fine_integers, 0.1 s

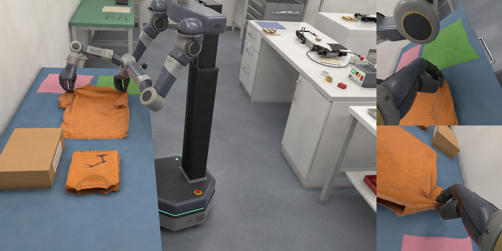R 583 -211 863, 1 1 -100, 57 82 1, 0, tips 14 47 121, 24 57 126, 4 58 126, -13 51 122, -28 52 109. L 301 -136 864, 0 0 -100, -8 100 0, 0, tips 15 -49 121, 23 -58 126, 4 -55 125, -12 -50 122, -27 -52 109. Base. Camera 723 1607 1727, -37 -77 -52, -92 39 7
58291,-21106,86279,9453,29917,177,0,1442,4736,12071,2374,5682,12577,414,5753,12552,-1250,5061,12201,-2808,5243,10944,30141,-13614,86356,1311,-31340,37,0,1537,-4885,12079,2304,-5755,12605,439,-5507,12472,-1245,-5003,12175,-2747,-5157,10928,0,0,0

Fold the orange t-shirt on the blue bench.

57834,-22804,83986,9438,29895,16,0,1977,7645,10261,1906,3362,11470,419,4483,11950,-1251,5055,12202,-2800,5240,10945,29777,-15260,83902,1371,-31359,45,0,2047,-7739,10225,1924,-3405,11476,432,-4478,11993,-1245,-5038,12174,-2736,-5203,10929,-1,-2,0
